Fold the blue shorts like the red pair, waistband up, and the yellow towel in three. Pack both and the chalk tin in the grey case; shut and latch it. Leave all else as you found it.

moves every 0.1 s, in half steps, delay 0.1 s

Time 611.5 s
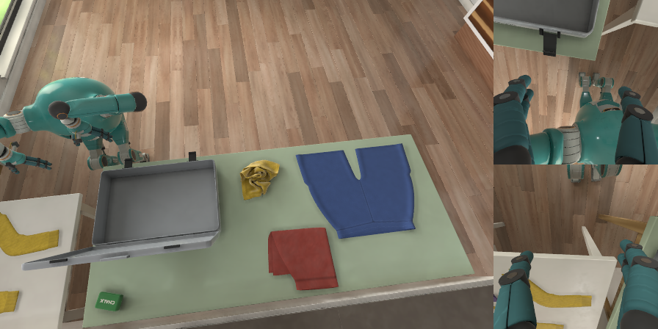C565 R239773368499600500598501522126t500425646i512574647m488574647e168734372 L318752395499600500402499479126t500575645i512426647m488426647e371730434

hold
R500496500e503504495 L500496500
R500484503e508512485 L500484503e499486501
R500468503e511508479 L500468503e497472503
R499456501e514498482 L499456501e496460504
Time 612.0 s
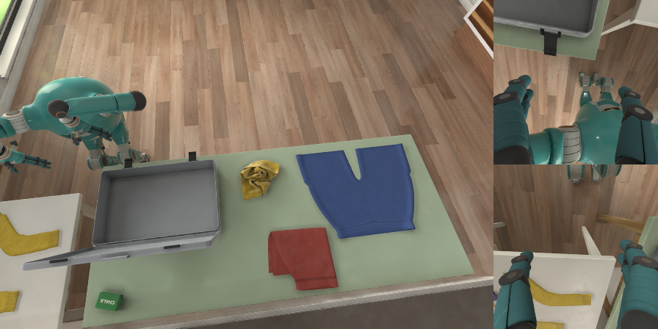C565 R239770369499600500598501522126t500425646i512574647m488574647e168735371 L318750395499600500402499479126t500575645i512426647m488426647e371729434

R500448500e516490485 L499448501e494454505
R500450500e515484490 L500450500499500499500e494454505
R501456501e512478495 L501454499e495456507
R500456500e510476496 L500456500e497456508
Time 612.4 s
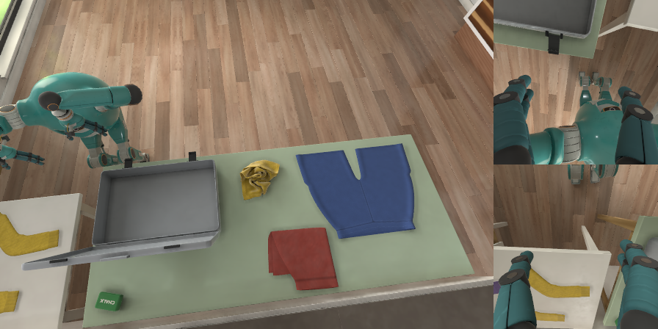C565 R239759369500600500598500522126t500425646i512574647m488574647e172733368 L317738396500600499402500479126t500575645i512426647m488426647e369719435

R500460500e509476498 L500460500e497460505
R501462499e507474499 L500460500e497460505
R501462499e504468502 L500460500e498460504
R500458500e501460504 L501458499e497458505
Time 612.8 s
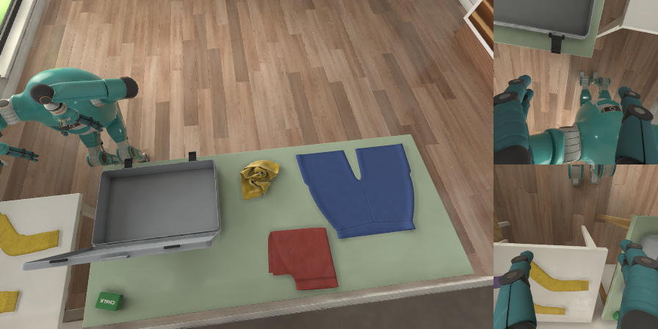C565 R239750369500600500598501522126t500425646i512574647m488574647e174728367 L317729396500600499402500479126t500575645i512426647m488426647e368710436

R500462500e498460507 L500462497e498460504
R500474500e497464505 L500474497501500501500e501466504
R500490497e497482503 Le501482501
hold
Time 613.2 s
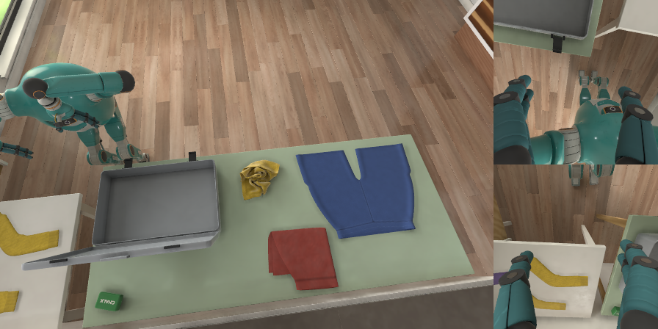C565 R239743369500600500598501522126t500425646i512574647m488574647e173719368 L317722395499600500402499479126t500575645i512426647m488426647e368701437

hold
R500498500500500500500 L500496500
hold
hold
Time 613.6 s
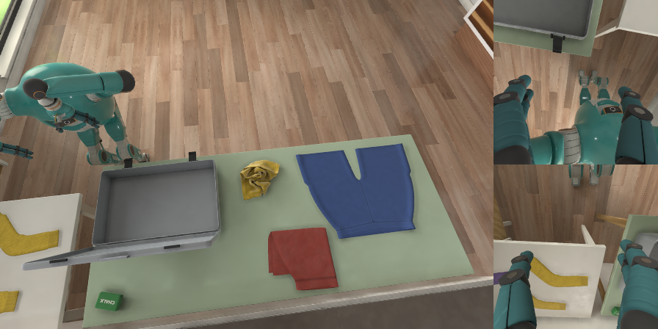C565 R239743368499600500598501522126t500425646i512574647m488574647e173719368 L318722395499600500402499479126t500575645i512426647m488426647e368701437

R500498500
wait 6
B500501500
B500502500
B500504500
B501505499
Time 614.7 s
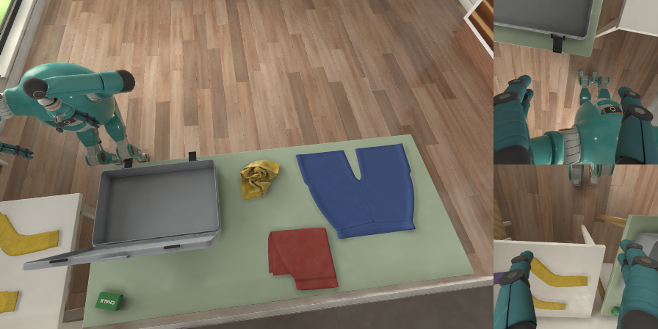C565 R239743368499600500598501522126t500425646i512574647m488574647e174719369 L318722395499600500402499479126t500575645i512426647m488426647e368700437

B501505499
B501506499
B501508499
B501509499
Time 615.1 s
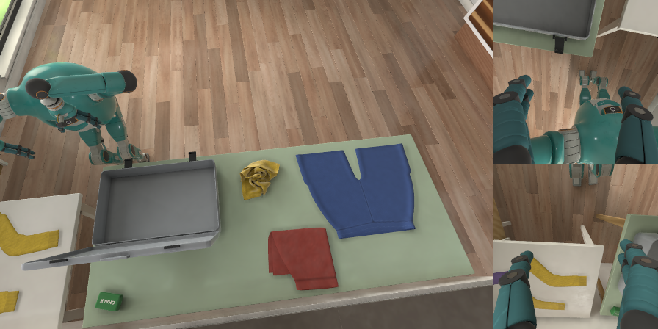C565 R241743368499600500598501522126t500425646i512574647m488574647e176719369 L320722395499600500402499479126t500575645i512426647m488426647e371700437

B501510499
B501510499
B501511499
B501513499
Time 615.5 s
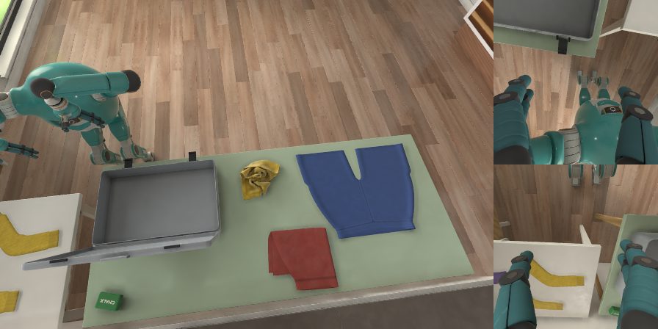C565 R245743369499600500598501521126t500425646i512574647m488574647e180719370 L324722395499600500402499480126t500575645i512426647m488426647e375700437

B501514499
B502515499
B502516498
B502516498
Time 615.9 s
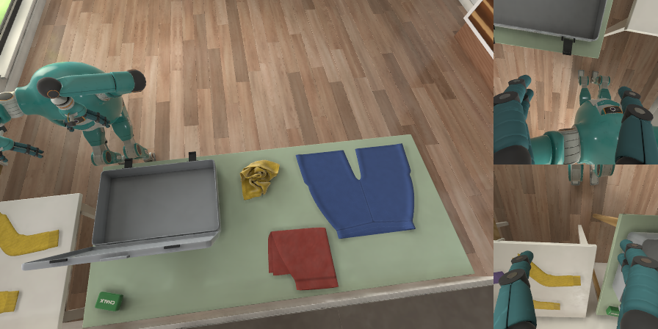C565 R251743370499600500598501521126t500425646i512574647m488574647e185719371 L330722396499600500402499480126t500575645i512426647m488426647e381700438

B502517498
B502519498
B502520498
B502520498
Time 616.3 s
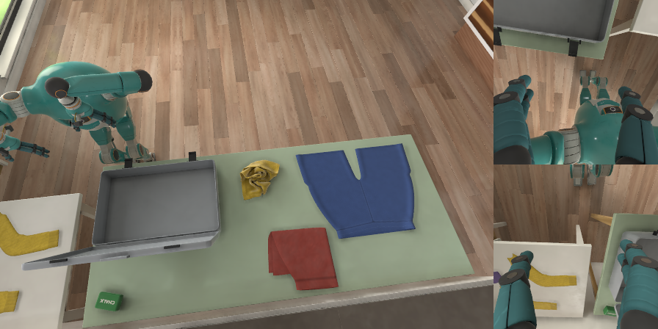C565 R258743371500600500598500520126t500425646i512574647m488574647e192719372 L337722396499600500402499481126t500575645i512426647m488426647e388700438

B502521498
B502523498
B503523498
B503524498
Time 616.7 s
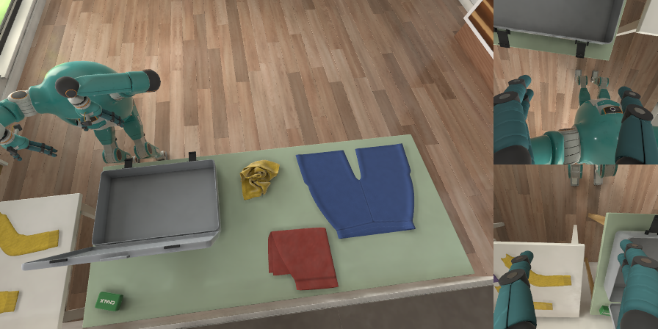C565 R267743372500600500598500520126t500425646i512574647m488574647e201719373 L346722397499600500402499481126t500575645i512426647m488426647e397700438

B503525497
B502525497
B503526497
B503527497
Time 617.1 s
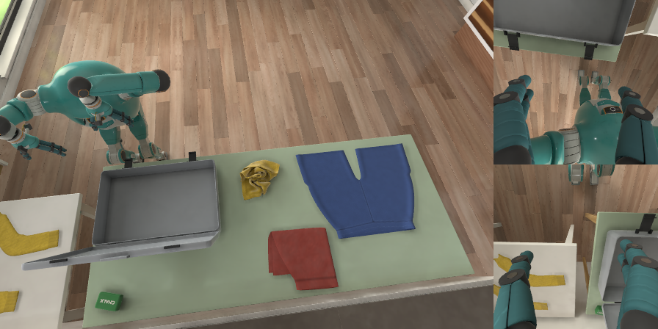C565 R277743372499600500598501519126t500425646i512574647m488574647e211719375 L356722397499600500402499482126t500575645i512426647m488426647e408700438

B503529497
B503530497
B503530497
B503530497
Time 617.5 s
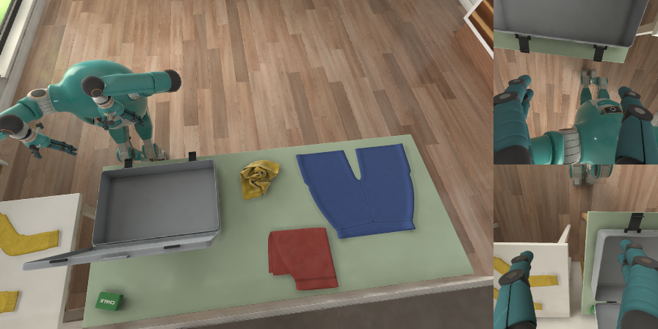C565 R288743374499600500598501518126t500425646i512574647m488574647e223719376 L368722397499600500401499483126t500575645i512426647m488426647e420700438

B503531497
B504532497
B504532497
B504533497
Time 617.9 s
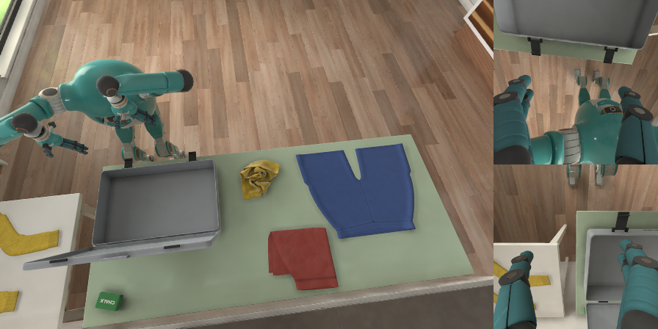C565 R301743375499600500599501517126t500425646i512574647m488574647e235719378 L381722398499600500401499484126t500575645i512426647m488426647e433700437

B504534496
B503534496
B503534497
B504535497
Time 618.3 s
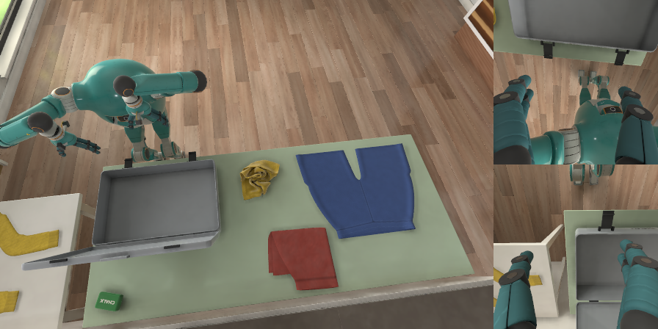C565 R315743376499600500599501516126t500425646i512574647m488574647e249719380 L395722398499600500401499485126t500575645i512426647m488426647e448700437

B504536496
B504537496
B504537496
B504538496
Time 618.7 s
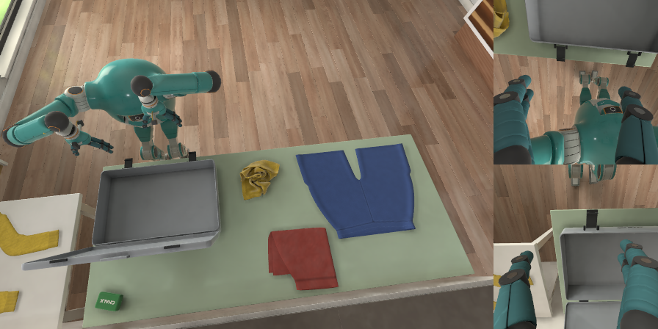C565 R329743377499600500599501515126t500425646i512574647m488574647e264719381 L410722398499600500401499486126t500575645i512426647m488426647e463700437

B504538496
B505538496
B505538496
B504539496
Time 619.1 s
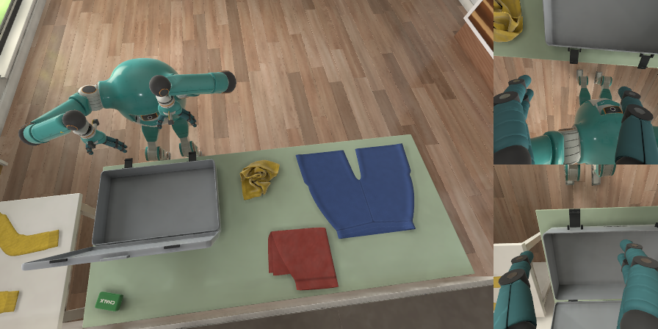C565 R345743378499600500599501514126t500425646i512574647m488574647e279719383 L425722398499600500401499487126t500575645i512426647m488426647e479700436

B504540496
B504540496
B504540496
B504540496
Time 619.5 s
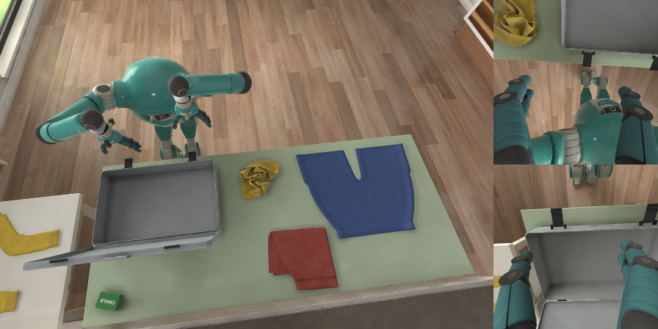C565 R361743378499600500599501513126t500425646i512574647m488574647e296719384 L442722397499600500401499488126t500575645i512426647m488426647e496700435

B505540496
B505541496
B505541496
B504541496
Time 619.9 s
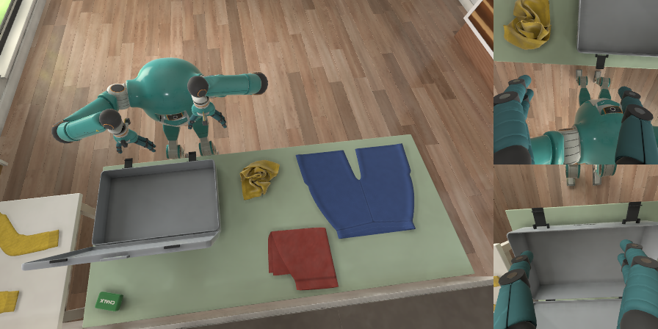C565 R377743378500600500599500511126t500425646i512574647m488574647e312719386 L458722397499600500401499490126t500575645i512426647m488426647e513700433

B504541496
B504541496
B505541496
B505541496
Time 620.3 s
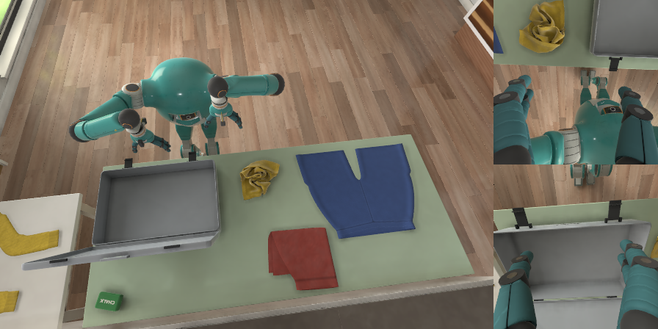C565 R394743379499600500599501510126t500425646i512574647m488574647e329719387 L476722396499600500400499491126t500575645i512426647m488426647e531700432

B505542495
B504542495
B504541496
B504541496
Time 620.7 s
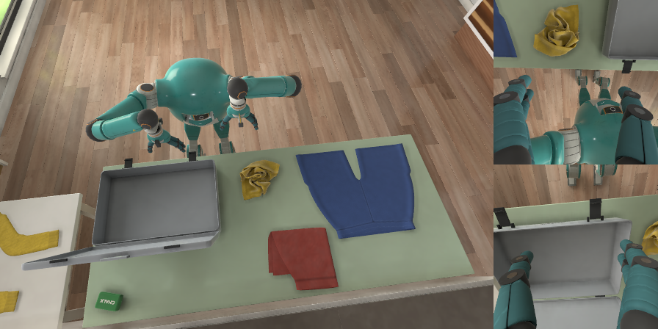C565 R411743379499600500600501509126t500425646i512574647m488574647e346719388 L493722395499600500400499492126t500575645i512426647m488426647e549700430

B505541496
B505541496
B505541496
B504540496
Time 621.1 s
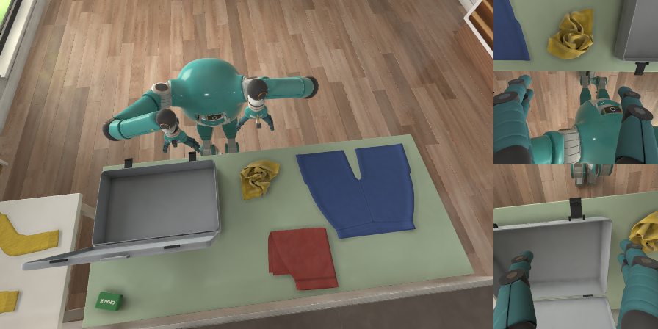C565 R428743379499600500600501508126t500425646i512574647m488574647e363719388 L510722394499600500400499494126t500575645i512426647m488426647e566700428

B504540496
B504540496
B505540496
B505540496
